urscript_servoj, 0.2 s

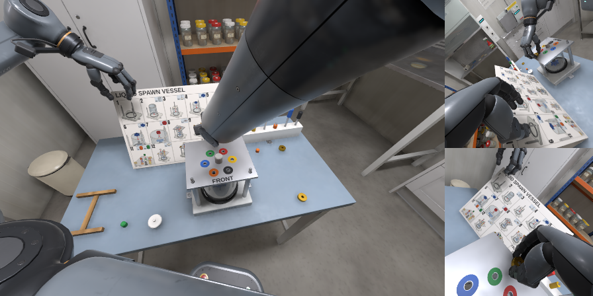R joints 169 13 -135 120 164 2 27, 465 106 198, 3 4 -100, 79 61 5, 18, tips 18 28 123, 25 60 124, 6 64 125, -14 43 56. L joints 62 95 -57 70 -44 88 102, 524 420 281, 0 0 -100, -34 94 0, 40, tips 16 -18 123, 26 -75 125, 6 -75 125, -13 -40 67. Torso joints 587. Base. Head 10 48. Camera 130 13 540, 66 12 -74, 18 -98 0
servoj([2.9422, 0.2291, -2.3508, 2.0890, 2.8608, 0.0420, 0.4706]) # right
rq_move(208) # right
set_thumb([0.018, 0.028, 0.123]) # right
set_index([0.025, 0.060, 0.124]) # right
set_middle([0.006, 0.064, 0.125]) # right
set_ring([-0.014, 0.043, 0.056]) # right
servoj([1.0782, 1.6658, -0.9950, 1.2173, -0.7609, 1.5403, 1.7863]) # left
rq_move(149) # left
set_thumb([0.016, -0.018, 0.123]) # left
set_index([0.026, -0.075, 0.125]) # left
set_middle([0.006, -0.075, 0.125]) # left
set_ring([-0.013, -0.040, 0.067]) # left
set_torso([0.587])
set_base([0.000, 0.000, 0.0000])
set_head([0.1789, 0.8385])

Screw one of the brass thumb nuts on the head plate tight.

servoj([2.9355, 0.2401, -2.3562, 2.0931, 2.8469, 0.0427, 0.4560]) # right
rq_move(246) # right
set_thumb([0.019, 0.036, 0.121]) # right
set_index([0.024, 0.055, 0.123]) # right
set_middle([0.006, 0.059, 0.123]) # right
set_ring([-0.013, 0.043, 0.056]) # right
servoj([1.0786, 1.6673, -0.9943, 1.2218, -0.7615, 1.5384, 1.7893]) # left
rq_move(148) # left
set_thumb([0.017, -0.018, 0.123]) # left
set_base([0.000, 0.000, -0.0001])
